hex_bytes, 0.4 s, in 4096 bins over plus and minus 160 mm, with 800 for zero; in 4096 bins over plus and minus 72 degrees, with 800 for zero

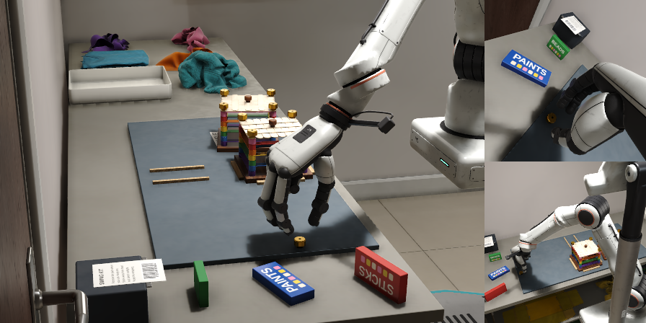R 109 648 1389, 0 100 3, -92 1 -40, 38, tips 21 37 176, 33 96 178, 9 96 178, -14 57 94, -30 55 85. Base. Camera 711, 0 36 93, 100 0 0

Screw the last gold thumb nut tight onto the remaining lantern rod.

8768148558028007BDB85800800800800800800800800800800800800800800800800800800
